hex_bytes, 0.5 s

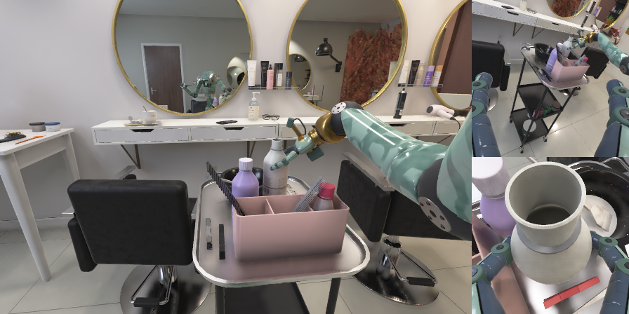R 95 173 483, -71 64 29, 32 -7 94, 49, tips 0 -30 96, 0 31 97. L -308 22 3, 45 7 89, 87 -27 -42, 83, tips 0 50 96, 0 -49 97. Camera 1154, 0 31 95, 100 0 0

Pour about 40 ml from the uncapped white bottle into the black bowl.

A15B8C8614F270258895A800800800800800800800800800800800800000800800800800800800
